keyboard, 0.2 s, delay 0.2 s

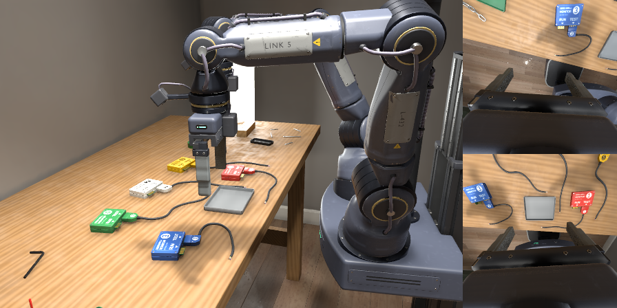R -34 274 1019, 0 100 0, 20 0 98, 110. L -42 282 667, 0 100 0, 20 0 98, 110. Camera 514, -1 34 94, 100 3 0

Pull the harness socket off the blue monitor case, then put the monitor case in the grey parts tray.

R> a2 f3 s3 j2 x40 L> a2 f3 w2 q1
